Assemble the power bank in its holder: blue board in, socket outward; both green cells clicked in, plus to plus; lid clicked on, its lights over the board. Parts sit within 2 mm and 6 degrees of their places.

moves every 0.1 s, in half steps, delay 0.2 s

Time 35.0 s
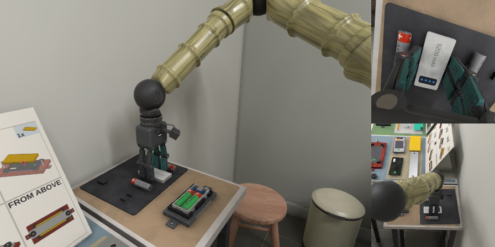C518 R474589404500600500446500416051e558461454

R502500500500500500490
hold
hold
hold
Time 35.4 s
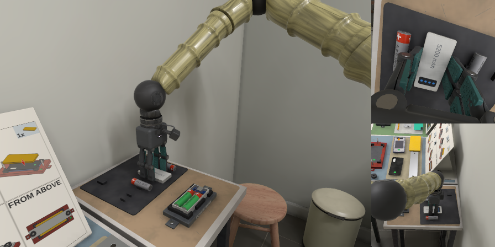C518 R474589404499600500446500416044e558461454

hold
R500500500500500500495
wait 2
R500482498
R502466496
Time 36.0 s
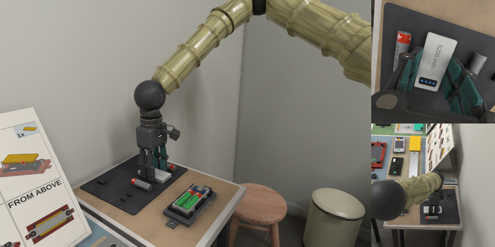C518 R474589404500600500446500416044e558461454

R509454486500510500500
R515448475500522498500
R522454459500532498500
R529466447500536500500e504454470
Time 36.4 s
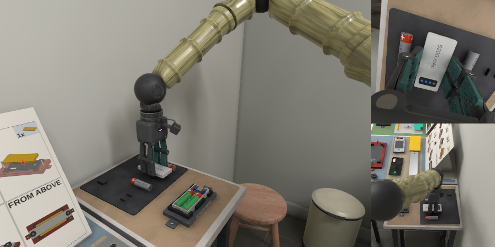C518 R476582402499600500442500419044e562456453

R533478440500536500500
R537486438500536500500
R538496436500538498500
R538502436498538498500
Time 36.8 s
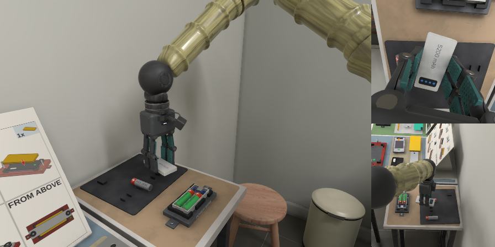C518 R481575392499600500424500435044e562449448

R535504440498538500500
R533506446498538500500
R526508455500538500500
R518510467500538500500e480470457
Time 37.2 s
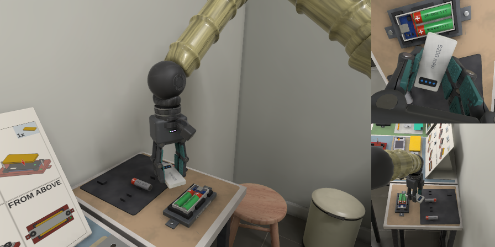C518 R490576377500600500407500463044e558439437

R509506482498546500500e488472461
R504500496498558500500e494474466
R500498500500572500500
R498500500500580500500
